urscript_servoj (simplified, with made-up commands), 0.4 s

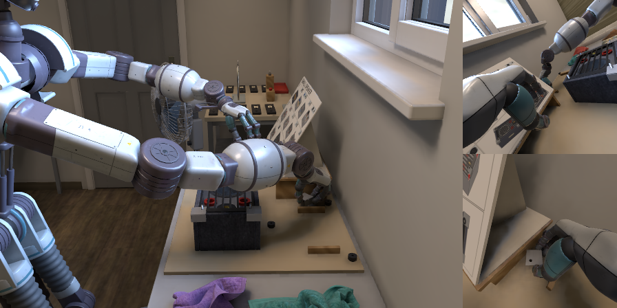R joints 76 4 -72 43 71 -44 21, 884 167 890, -18 34 -92, 94 34 -6, 34, tips 21 31 153, 34 88 155, 9 82 153. L joints 59 74 -62 99 134 -27 -65, 680 356 1033, 32 -35 -88, -58 67 -47, 58, tips 22 -18 153, 34 -97 155, 9 -97 155. Torso joints 551. Base. Camera 657 -1186 1588, -2 93 -37, 100 1 -3
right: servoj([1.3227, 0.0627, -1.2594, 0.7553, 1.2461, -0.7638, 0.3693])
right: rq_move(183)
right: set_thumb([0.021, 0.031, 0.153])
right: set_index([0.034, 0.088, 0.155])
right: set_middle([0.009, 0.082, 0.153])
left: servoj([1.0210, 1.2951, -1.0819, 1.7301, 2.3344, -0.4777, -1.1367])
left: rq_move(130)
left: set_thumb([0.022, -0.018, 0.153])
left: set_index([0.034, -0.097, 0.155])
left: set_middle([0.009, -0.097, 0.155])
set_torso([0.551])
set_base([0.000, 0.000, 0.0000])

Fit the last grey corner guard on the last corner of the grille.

right: servoj([1.3244, 0.0664, -1.2587, 0.7616, 1.2452, -0.7671, 0.3725])
right: rq_move(217)
right: set_thumb([0.023, 0.038, 0.151])
right: set_index([0.033, 0.079, 0.153])
right: set_middle([0.009, 0.081, 0.153])
left: set_thumb([0.021, -0.018, 0.153])
set_base([0.000, 0.000, 0.0001])
